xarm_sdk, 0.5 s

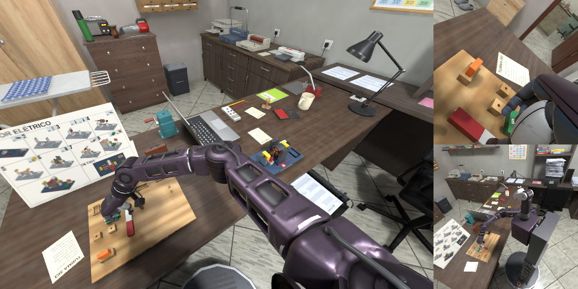R 381 248 79, -1 -1 -100, -28 96 -1, 19, tips 12 17 105, 13 61 105, 5 37 62, -8 34 55, -17 33 50. Base. Head -13 46. Camera 130 -17 614, 68 -15 -72, -22 -98 0
arm.set_servo_cartesian([380.8, 247.8, 78.8, -179.5, -0.7, -163.7])
arm.set_gripper_position(203)
arm.move_thumb(12.5, 17.2, 104.6)
arm.move_index(12.6, 61.5, 105.5)
arm.move_middle(5.4, 36.6, 62.0)
arm.move_ring(-7.9, 33.8, 55.4)
arm.move_little(-17.5, 32.9, 50.0)
base.move(0.0, 0.0, 0.0)
head.move(-12.5, 45.8)

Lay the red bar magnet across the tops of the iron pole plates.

arm.set_servo_cartesian([381.0, 248.9, 62.5, -179.5, -0.4, -163.8])
arm.set_gripper_position(199)
arm.move_thumb(12.5, 16.7, 104.2)
arm.move_index(12.6, 61.9, 105.5)
arm.move_middle(5.4, 36.7, 61.5)
arm.move_ring(-8.0, 33.9, 54.9)
arm.move_little(-17.3, 32.8, 50.0)
base.move(-0.1, 0.0, 0.0)
